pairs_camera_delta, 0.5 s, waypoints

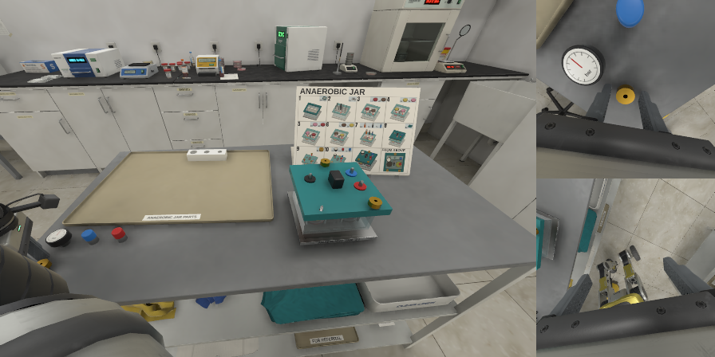R 361 46 87, 0 78 62, 68 46 -57, 110. L -510 191 453, 0 79 62, 61 49 -62, 42. Base. Camera 450, 0 -78 -62

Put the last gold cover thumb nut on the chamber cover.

R: position x=-1 y=+0 z=+0 rotation rx=-0.1 ry=+0.0 rz=+0.0 | L: position x=+0 y=+1 z=+1 rotation rx=+0.6 ry=+0.3 rz=-0.2 grip=-20 | base forward=+0 left=+0 turn_left=+0.0
